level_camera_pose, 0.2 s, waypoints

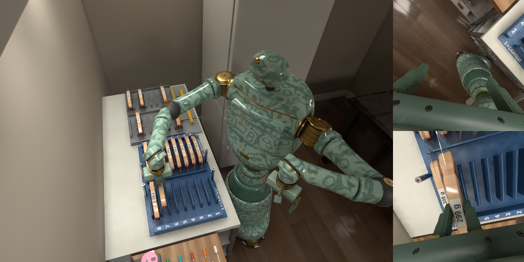R -159 965 594, 0 100 1, 97 0 25, 22. L 307 887 481, 0 100 0, -71 0 70, 110. Base. Camera 1131, 0 72 69, 100 0 0
R460741398500600501597500525022 L577722370500600500429500570110 B500500500

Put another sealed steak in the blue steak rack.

R460748398500600500597500525017 L577722371
